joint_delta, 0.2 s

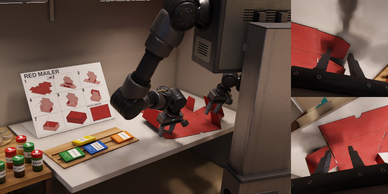R joints 0 -2 -7 104 -50 -82 48, 434 -108 80, 31 19 -93, -19 97 13, 46. L joints 12 26 -59 102 -20 -76 93, 384 150 16, 36 3 -93, -20 98 -4, 45. Torso joints 925. Base. Camera -1028 742 741, 89 -30 -34, -31 -95 5

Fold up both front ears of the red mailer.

R500515455464541562515501 L500492498480494502495501 B500500500
